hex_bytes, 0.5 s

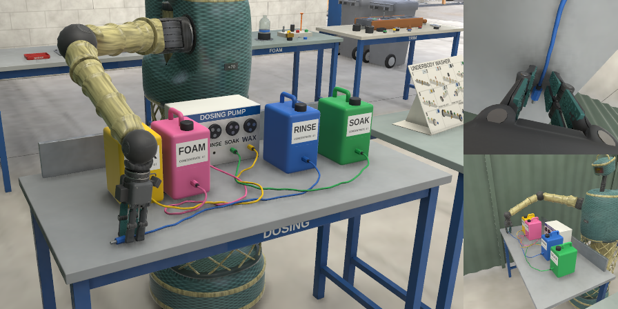R -251 696 1266, -13 99 -8, 59 1 -81, 27. Base. Camera 719, 0 35 94, 100 -1 0

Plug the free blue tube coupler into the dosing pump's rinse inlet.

8037FA82D804804805FFD800800800
